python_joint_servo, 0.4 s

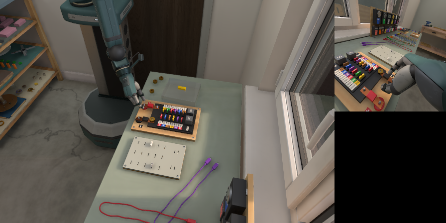R joints -40 53 112 -30 41, 476 399 791, -7 46 -89, 99 16 0, 20, tips 15 22 124, 16 71 125, 6 44 74. Torso joints 645. Base. Camera 1184 658 1533, -67 -14 -73, -20 98 -1
arm.servo_j([-0.706, 0.928, 1.952, -0.522, 0.712])
arm.gripper.move(0.020)
arm.move_thumb(0.015, 0.022, 0.124)
arm.move_index(0.016, 0.071, 0.125)
arm.move_middle(0.006, 0.044, 0.074)
torso.move(0.645)
base.move(0.000, 0.000, 0.000)

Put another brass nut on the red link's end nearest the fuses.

arm.servo_j([-0.793, 0.846, 2.223, -0.697, 0.682])
arm.move_index(0.015, 0.071, 0.125)
arm.move_middle(0.006, 0.043, 0.073)
